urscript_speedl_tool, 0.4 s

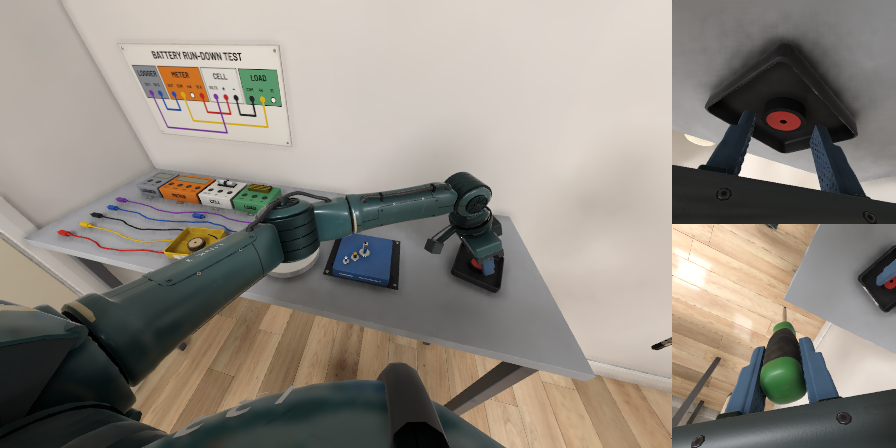R 410 144 115, 0 100 -1, -42 1 91, 29. L 326 390 335, 51 86 4, -8 0 100, 52. Base. Camera 1240, 0 65 76, 100 0 0

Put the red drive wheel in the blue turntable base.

speedl(in_tool([0.000, 0.000, 0.000, 0.00, 0.00, 0.00]), a=5) # right
rq_move(255) # right
speedl(in_tool([0.012, 0.001, 0.021, 0.00, 0.00, 0.00]), a=5) # left
rq_move(135) # left
set_base([0.000, 0.000, 0.000])
